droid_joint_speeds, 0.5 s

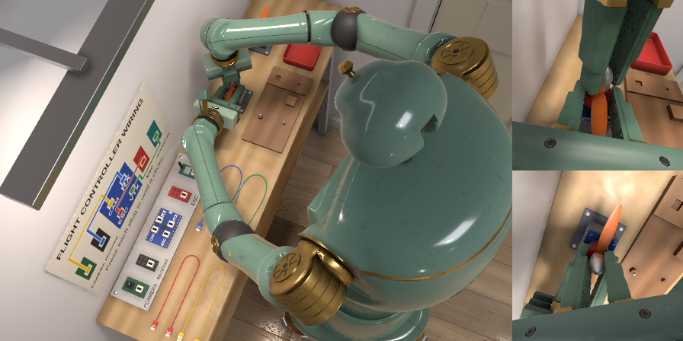R joints 62 14 -61 68 92 -117 120, 539 -111 99, -1 -1 -100, -61 -79 1, 17. L joints 40 1 -44 54 106 -48 -68, 537 -107 71, 25 -90 -35, -97 -26 0, 27. Torso joints 397. Base. Camera -36 372 1427, 27 -23 -94, -79 -61 -7

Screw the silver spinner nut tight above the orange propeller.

[0.00, 0.00, 0.00, 0.01, 0.00, 0.00, 0.01, 0.63, -0.01, 0.00, 0.00, 0.01, -0.01, 0.01, 0.01, 0.55, 0.000, 0.000, 0.000, 0.000]
